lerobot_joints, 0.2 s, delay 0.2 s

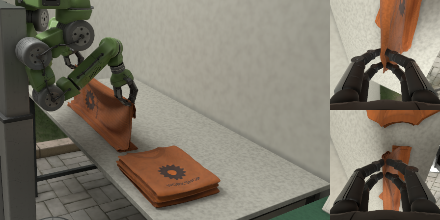R joints 4 -67 72 125 126 138 -51, 325 -218 227, 37 -4 -93, -92 10 -37, 0, tips 18 -6 147, 18 10 147, -18 7 147, -18 -10 148. L joints 42 -39 76 95 80 -148 22, 392 372 227, 43 -4 -90, -90 10 -43, 1, tips 19 4 147, 18 -12 148, -18 -9 148, -18 9 146. Torso joints 735. Base. Camera -613 -1524 775, 62 71 -34, 77 -64 8
{"right_j1.pos": 3.7, "right_j2.pos": -67.1, "right_j3.pos": 71.9, "right_j4.pos": 125.3, "right_j5.pos": 126.2, "right_j6.pos": 138.3, "right_j7.pos": -50.9, "right_grip.pos": 0, "right_thumb_x.pos": 17.8, "right_thumb_y.pos": -6.3, "right_thumb_z.pos": 147.4, "right_index_x.pos": 18.4, "right_index_y.pos": 10.1, "right_index_z.pos": 146.8, "right_middle_x.pos": -18.4, "right_middle_y.pos": 6.7, "right_middle_z.pos": 146.9, "right_ring_x.pos": -18.4, "right_ring_y.pos": -10.2, "right_ring_z.pos": 147.7, "left_j1.pos": 42.0, "left_j2.pos": -39.1, "left_j3.pos": 75.8, "left_j4.pos": 95.1, "left_j5.pos": 79.9, "left_j6.pos": -147.6, "left_j7.pos": 22.4, "left_grip.pos": 0, "left_thumb_x.pos": 19.0, "left_thumb_y.pos": 4.5, "left_thumb_z.pos": 146.8, "left_index_x.pos": 18.4, "left_index_y.pos": -12.1, "left_index_z.pos": 147.7, "left_middle_x.pos": -18.4, "left_middle_y.pos": -8.6, "left_middle_z.pos": 147.6, "left_ring_x.pos": -18.4, "left_ring_y.pos": 8.5, "left_ring_z.pos": 146.5, "t1.pos": 735.2, "forward.pos": 0.0, "left.pos": 0.0, "turn_left.pos": 0.0}

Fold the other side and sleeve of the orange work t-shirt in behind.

{"right_j1.pos": 4.1, "right_j2.pos": -65.0, "right_j3.pos": 72.3, "right_j4.pos": 122.1, "right_j5.pos": 126.6, "right_j6.pos": 138.2, "right_j7.pos": -51.0, "right_grip.pos": 0, "right_thumb_x.pos": 18.0, "right_thumb_y.pos": 21.9, "right_thumb_z.pos": 129.8, "right_index_x.pos": 18.4, "right_index_y.pos": -27.0, "right_index_z.pos": 122.7, "right_middle_x.pos": -18.4, "right_middle_y.pos": -30.3, "right_middle_z.pos": 121.4, "right_ring_x.pos": -18.4, "right_ring_y.pos": 29.3, "right_ring_z.pos": 121.8, "left_j1.pos": 39.9, "left_j2.pos": -36.9, "left_j3.pos": 75.0, "left_j4.pos": 92.9, "left_j5.pos": 77.9, "left_j6.pos": -146.9, "left_j7.pos": 23.0, "left_grip.pos": 0, "left_thumb_x.pos": 18.6, "left_thumb_y.pos": -22.2, "left_thumb_z.pos": 129.4, "left_index_x.pos": 18.4, "left_index_y.pos": 27.8, "left_index_z.pos": 121.8, "left_middle_x.pos": -18.4, "left_middle_y.pos": 30.7, "left_middle_z.pos": 120.5, "left_ring_x.pos": -18.4, "left_ring_y.pos": -28.7, "left_ring_z.pos": 121.5, "t1.pos": 735.1, "forward.pos": 0.0, "left.pos": 0.0, "turn_left.pos": 0.0}
